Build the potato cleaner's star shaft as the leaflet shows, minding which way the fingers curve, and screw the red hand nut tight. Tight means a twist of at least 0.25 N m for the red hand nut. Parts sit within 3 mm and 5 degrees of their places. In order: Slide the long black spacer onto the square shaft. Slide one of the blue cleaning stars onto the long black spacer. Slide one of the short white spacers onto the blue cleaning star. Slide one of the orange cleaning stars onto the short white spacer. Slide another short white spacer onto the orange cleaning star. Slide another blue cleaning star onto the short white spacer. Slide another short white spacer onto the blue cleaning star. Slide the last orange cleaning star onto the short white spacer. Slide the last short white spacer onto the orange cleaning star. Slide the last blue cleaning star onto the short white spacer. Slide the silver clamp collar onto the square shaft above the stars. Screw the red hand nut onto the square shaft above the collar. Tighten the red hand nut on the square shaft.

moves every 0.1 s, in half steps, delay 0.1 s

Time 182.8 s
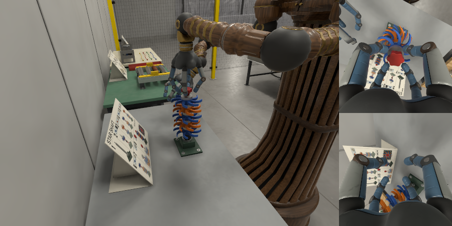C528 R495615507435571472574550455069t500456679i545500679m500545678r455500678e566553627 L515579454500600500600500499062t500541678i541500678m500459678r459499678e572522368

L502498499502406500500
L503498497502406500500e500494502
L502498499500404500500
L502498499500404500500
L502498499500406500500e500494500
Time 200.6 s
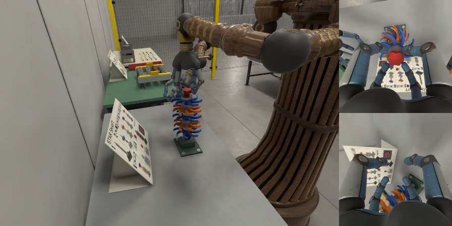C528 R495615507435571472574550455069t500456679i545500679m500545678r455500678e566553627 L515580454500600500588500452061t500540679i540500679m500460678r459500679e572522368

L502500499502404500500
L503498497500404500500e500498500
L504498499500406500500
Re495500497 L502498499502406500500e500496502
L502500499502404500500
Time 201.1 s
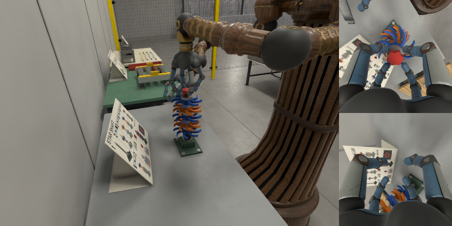C528 R495615507435571472574550455069t500456679i545500679m500545678r455500678e566553627 L515580454500600500591500540061t500540679i540500679m500460678r459500679e572521368

L503498497500404500500e500498500
L504496499500404500500
L504498499500404500500e500496500
L502500499500406500500
L502498499500406500500e500492502
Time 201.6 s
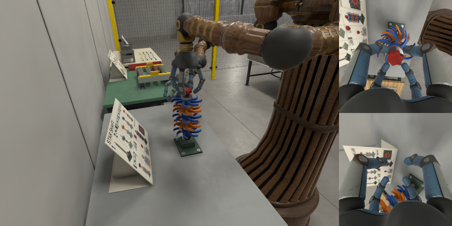C528 R495615507435571472574550455069t500456679i545500679m500545678r455500678e566552627 L515580454500600500523500597061t500540679i540500679m500460678r459500679e572520367

L502498499502408500500
L502496499502436500500
L502496499500476500500
hold
hold
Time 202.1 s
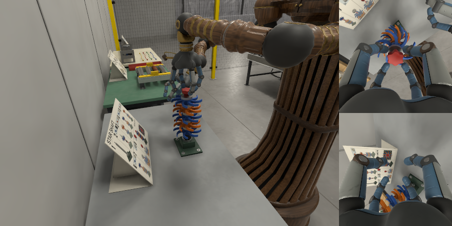C528 R495615507435571472574550455069t500456679i545500679m500545678r455500678e566553627 L515580454500600500468500595061t500540679i540500679m500460678r459500679e572519367

hold
hold
L504500499
L504502499
hold
hold
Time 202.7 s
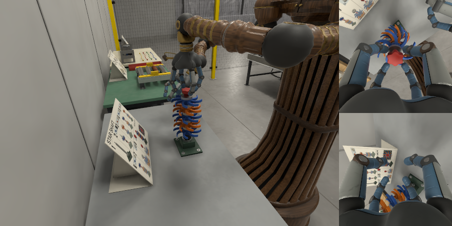C528 R495615507435571472574550455069t500456679i545500679m500545678r455500678e566553627 L515580454500600500469500595061t500540679i540500679m500460678r459500679e572520367

hold
Lt500496500i495500500m500504500r504500500
L503498497500502500500t500490500i490500500m500509500r510500500
L503498497500512500500t500488500i487500500m500511500r512500500
L502498499500526500500t500493500i493500500m500511500r511500500
L502500499500554500500t500493496i489500494m500509495r509500495e497502503
L502500499500582500500t500483489i474501484m500523486r524500485
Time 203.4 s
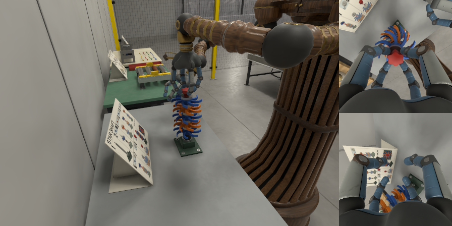C528 R495615507435571472574550455069t500456679i545500679m500545678r455500678e566553627 L515580454500600500484500599044t500532680i533499680m500468680r468500680e572520367

L502500499501594502500t500473482i461501473m500536475r537500474e497508503
L504498499501596502500t500473484i462502475m501536477
L504496499500596500500t500474485r536500477e497502505
L504496499500596500500
L504496499500596500500
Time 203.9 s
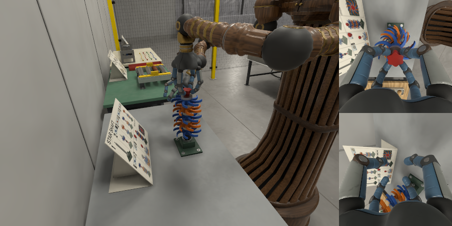C528 R495615507435571472574550455069t500456679i545500679m500545678r455500678e566553627 L515581454500600500566500575041t500530677i531499678m500469677r470500677e572521367

L504496499500596500500e497506503
L504496499500596500500
L504496499500596500500e497498505
L504496499500594500500
L504496499500594500500
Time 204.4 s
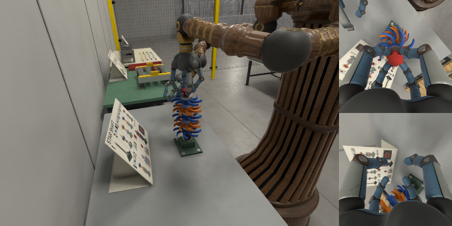C528 R495615507435571472574550455069t500456679i545500679m500545678r455500678e566553627 L515581454501600500600499493041t500530677i531499678m500469677r470500677e572522368

L504496499500596500500e497502505
L504496499500596502500
L504494499500596502500e497504503
L504496499500596500500
Re497500497 L504496499500596500500i463503476e497500503
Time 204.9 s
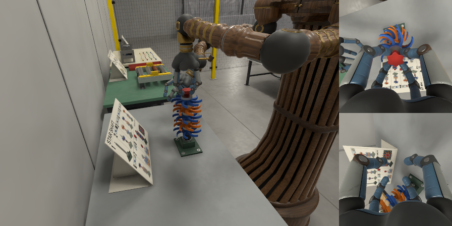C528 R495615507435571472574550455069t500456679i545500679m500545678r455500678e566552627 L515581454500600500555500417041t500530677i531499678m500469677r470500677e572524368

L504494499500596500500
L504496499500596500500e497500505
L504496499500596500500
L505496497500594502500
L505496497500594502500e500502500
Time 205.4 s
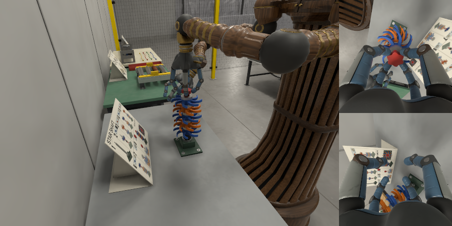C528 R495615507435571472574550455069t500456679i545500679m500545678r455500678e566552627 L515581454501600499477500403041t500531677i530499678m500470677r470500677e572524368

L505496497500596500500
L505496497500596500500e500504500
L504496499500596500500
L504496499500596500500i463504476m502535478e498502501
L505496497500596500500
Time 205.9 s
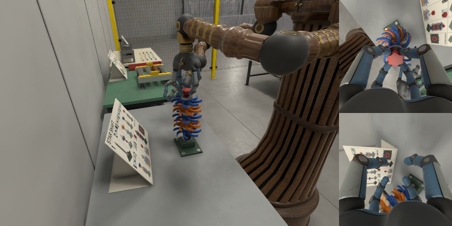C528 R495615507435571472574550455069t500456679i545500679m500545678r455500678e566552627 L515581454500600499405500467041t500531677i531499678m500470677r470500677e572525368

L505496497500596500500e498500500
L505496497500596500500
L503496497500596500500e500502500
L503496497500596500500
L505496497500592500500e498500501
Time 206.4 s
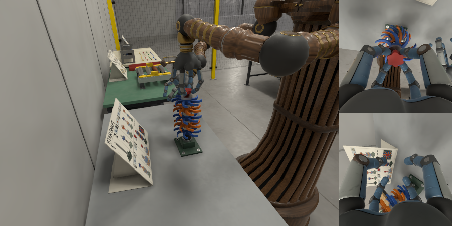C528 R495615507435571472574550455069t500456679i545500679m500545678r455500678e566552627 L515581454500600500416500555041t500531677i531500678m500470677r470500677e572525368

L502496499500562500500
L502496499500526500500
hold
hold
hold
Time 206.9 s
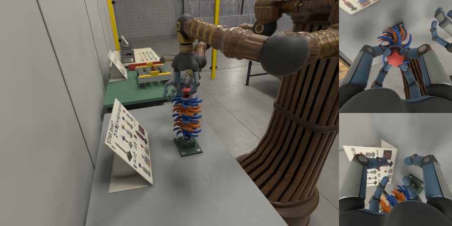C528 R495615507435571472574550455069t500456679i545500679m500545678r455500678e566552627 L515581454500600500442500582041t500531677i531500678m500470677r470500677e572525368

hold
L505494497
L502492499
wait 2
Lt500484492i476503487m501522488r522500488
L502492499500498500500t500497499i495501499m500504499r504500499
Lt500501500i501500500m500499500r499500500
L502494499500498500500t500501500m500499500r499500500
